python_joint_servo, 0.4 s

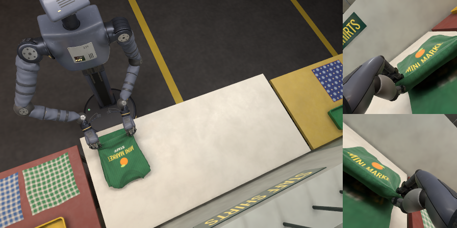R joints 35 35 -95 90 -42 -57 113, 500 -116 113, 48 7 -88, 87 13 48, 1, tips 19 34 125, 21 52 126, 3 48 126, -12 47 122, -28 49 110. L joints -4 14 -37 90 -55 -34 74, 489 93 112, 48 -3 -88, -88 5 -48, 3, tips 12 -33 124, 22 -50 126, 1 -51 127, -13 -49 122, -27 -49 109. Torso joints 940. Base. Camera 905 71 1584, -29 23 -93, 37 92 11
right.servo_j([0.614, 0.612, -1.666, 1.570, -0.729, -0.986, 1.967])
right.gripper.move(0.001)
right.move_thumb(0.019, 0.034, 0.125)
right.move_index(0.021, 0.052, 0.126)
right.move_middle(0.003, 0.048, 0.126)
right.move_ring(-0.012, 0.047, 0.122)
right.move_little(-0.028, 0.049, 0.110)
left.servo_j([-0.070, 0.249, -0.648, 1.568, -0.955, -0.593, 1.300])
left.gripper.move(0.003)
left.move_thumb(0.012, -0.033, 0.124)
left.move_index(0.022, -0.050, 0.126)
left.move_middle(0.001, -0.051, 0.127)
left.move_ring(-0.013, -0.049, 0.122)
left.move_little(-0.027, -0.049, 0.109)
torso.move(0.940)
base.move(0.000, 0.000, 0.000)

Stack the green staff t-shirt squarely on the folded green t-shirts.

right.servo_j([0.582, 0.605, -1.694, 1.549, -0.793, -1.015, 2.023])
right.move_thumb(0.020, 0.071, 0.107)
right.move_index(0.019, 0.030, 0.116)
right.move_middle(0.005, 0.036, 0.120)
left.servo_j([-0.121, 0.235, -0.634, 1.552, -1.063, -0.564, 1.382])
left.gripper.move(0.000)
left.move_thumb(0.020, -0.069, 0.107)
left.move_index(0.018, -0.028, 0.115)
left.move_middle(0.005, -0.037, 0.120)
left.move_ring(-0.012, -0.047, 0.122)
left.move_little(-0.028, -0.049, 0.109)
